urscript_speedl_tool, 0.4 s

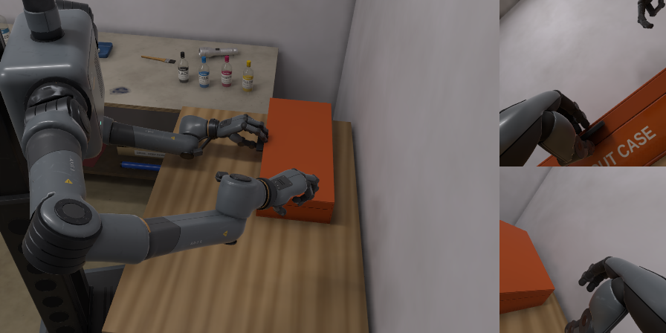R 138 802 772, 35 90 25, 75 -43 51, 62, tips 17 7 123, 27 86 125, 6 86 125, -13 40 67. L 70 944 1153, 86 51 -10, -50 86 6, 20, tips 17 -29 124, 25 -65 125, 6 -66 125, -13 -40 67. Base. Camera 1027, 3 67 74, 100 -4 0

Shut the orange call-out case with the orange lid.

speedl(in_tool([0.000, 0.000, 0.000, 0.00, 0.00, 0.00]), a=5) # right
rq_move(83) # right
set_thumb([0.000, -0.005, 0.000]) # right
set_index([0.001, 0.004, 0.000]) # right
set_middle([0.000, 0.005, 0.000]) # right
set_ring([0.000, 0.000, 0.000]) # right
speedl(in_tool([-0.002, 0.001, 0.004, 0.01, 0.00, 0.00]), a=5) # left
rq_move(202) # left
set_thumb([0.000, 0.009, 0.002]) # left
set_index([0.000, -0.007, -0.003]) # left
set_middle([0.000, -0.003, -0.001]) # left
set_ring([0.000, 0.000, 0.000]) # left
set_base([0.000, 0.000, 0.000])
